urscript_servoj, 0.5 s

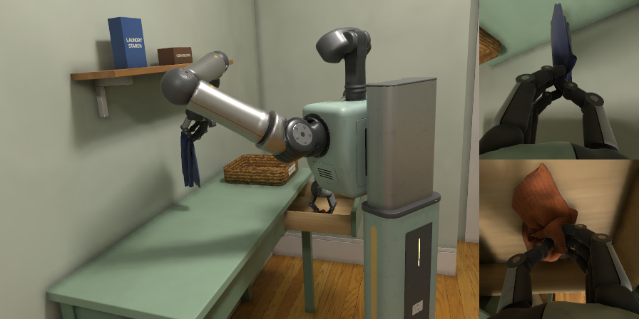R joints 101 25 -125 130 -60 -10 -27, 350 -119 715, 0 0 -100, -81 -59 0, 15, tips 0 -17 145, 23 13 146, 0 15 147, -23 14 147. L joints 154 57 -122 120 -83 6 63, 536 348 1103, 55 13 -82, -14 99 6, 0, tips 0 4 142, 23 1 143, 0 -12 148, -23 0 144. Torso joints 608. Base. Camera -820 925 1362, 84 -48 -24, -51 -85 -8
servoj([1.7689, 0.4338, -2.1757, 2.2622, -1.0486, -0.1746, -0.4766]) # right
rq_move(225) # right
set_thumb([0.000, -0.017, 0.145]) # right
set_index([0.023, 0.013, 0.146]) # right
set_middle([0.000, 0.015, 0.147]) # right
set_ring([-0.023, 0.014, 0.147]) # right
servoj([2.6874, 1.0024, -2.1281, 2.0935, -1.4563, 0.1131, 1.0957]) # left
rq_move(255) # left
set_thumb([0.000, 0.004, 0.142]) # left
set_index([0.023, 0.001, 0.143]) # left
set_middle([0.000, -0.012, 0.148]) # left
set_ring([-0.023, 0.000, 0.144]) # left
set_torso([0.608])
set_base([0.000, 0.000, 0.0000])

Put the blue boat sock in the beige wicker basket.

servoj([1.7661, 0.4262, -2.1718, 2.2476, -1.0486, -0.1681, -0.4806]) # right
rq_move(189) # right
set_thumb([0.000, -0.026, 0.145]) # right
set_index([0.023, 0.022, 0.147]) # right
set_middle([0.000, 0.025, 0.147]) # right
set_ring([-0.023, 0.022, 0.147]) # right
set_thumb([0.000, -0.005, 0.138]) # left
set_middle([0.000, 0.002, 0.143]) # left
set_ring([-0.023, 0.000, 0.143]) # left
set_base([0.000, 0.000, -0.0005])
